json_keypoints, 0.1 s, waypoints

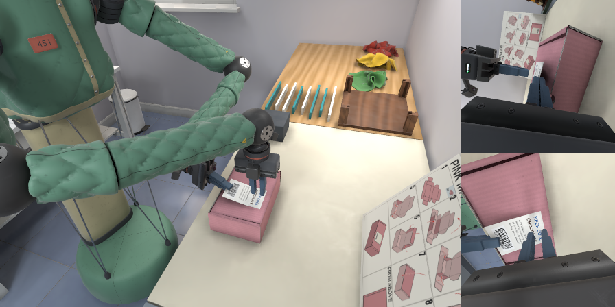R 791 97 109, 3 0 -100, 96 27 3, 15. L 699 74 91, 98 1 -21, -21 -5 -98, 0. Base. Camera 1113 -410 699, -50 62 -61, 80 59 -6
{"right": {"points": [788.0, 96.1, 229.3, 774.7, 92.0, 108.9, 808.0, 101.3, 109.9]}, "left": {"points": [581.7, 73.3, 115.7, 697.0, 73.5, 80.9, 701.2, 74.5, 100.6]}, "base": [0.0, 0.0, 0.000]}

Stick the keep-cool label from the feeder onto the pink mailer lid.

{"right": {"points": [784.9, 94.9, 217.9, 772.0, 91.2, 97.4, 805.3, 100.4, 98.5]}, "left": {"points": [581.9, 73.2, 112.6, 697.2, 73.4, 77.8, 701.3, 74.4, 97.3]}, "base": [-0.1, 0.0, 0.000]}
